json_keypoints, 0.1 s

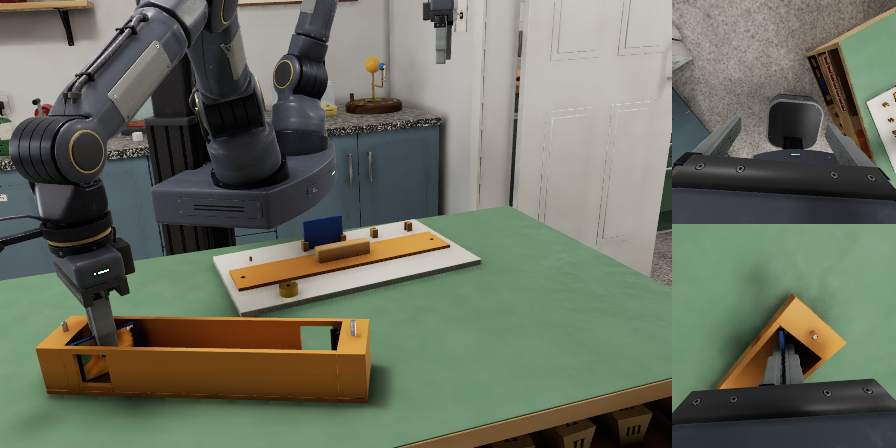R 137 -732 46, 2 1 -100, -81 58 -1, 3. L 428 124 292, 0 0 -100, 0 -100 0, 110. Base. Camera 560 -1198 379, -27 90 -34, 96 27 -5
{"right": {"points": [134.6, -733.2, 166.0, 146.2, -738.5, 46.1, 127.5, -725.1, 45.9]}, "left": {"points": [428.3, 123.6, 411.5, 428.1, 58.7, 291.5, 428.2, 188.7, 291.6]}, "base": [0.0, 0.0, 0.000]}

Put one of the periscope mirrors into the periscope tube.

{"right": {"points": [134.3, -732.3, 165.9, 150.3, -740.7, 46.0, 122.7, -721.0, 45.8]}, "left": {"points": [427.9, 124.1, 411.7, 427.8, 59.0, 291.8, 427.9, 189.0, 291.7]}, "base": [0.1, 0.2, 0.001]}
